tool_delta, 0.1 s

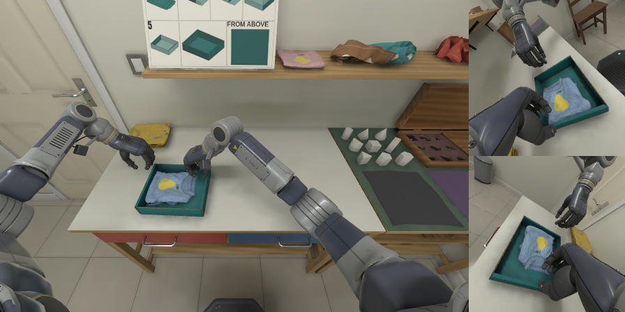R -124 517 408, 3 100 0, -96 3 28, 21, tips 15 29 124, 21 65 125, 4 65 125, -12 65 122, -27 68 109. L -343 513 443, -6 100 -1, -99 -6 -14, 25, tips 15 -27 125, 21 -66 125, 4 -67 125, -13 -67 122, -27 -69 109. Base. Head 0 46. Camera 1445, 0 72 69, 100 0 0

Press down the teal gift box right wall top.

R500500500500500500501t500500500i500500500m500500500r500500500l499500500 L510510513502499508505t500503500i500496500m500498500r500497500l500496500 B500500500 E500499
